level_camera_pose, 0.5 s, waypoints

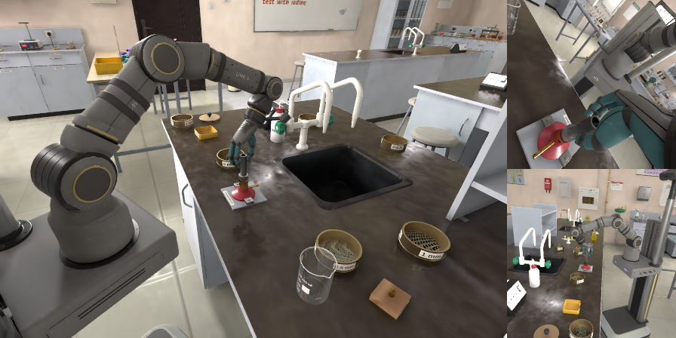R -23 379 667, 0 100 0, -72 0 -69, 30, tips 12 18 104, 20 60 105, 6 60 105. Camera 503, 1 52 85, 100 -2 0
R494595417500600500428500431030t500500500i500500500m500500500

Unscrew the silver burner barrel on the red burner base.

R494595417500600500432500426012t500508500i500494500m500493500
